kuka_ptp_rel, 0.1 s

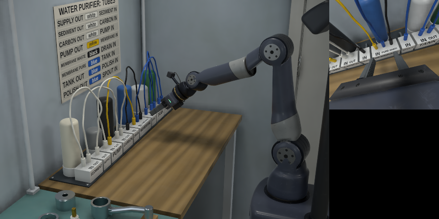R joints 10 18 95 23 18 -28, 609 -66 915, 78 -1 -63, -1 -100 0, 54. Torso joints 300. Base. Camera -53 1498 1526, 35 -87 -34, -93 -37 0

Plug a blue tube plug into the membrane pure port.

PTP_REL {A1 0.32, A2 -2.20, A3 1.42, A4 -0.16, A5 0.84, A6 0.04}
GRIP(59.7)
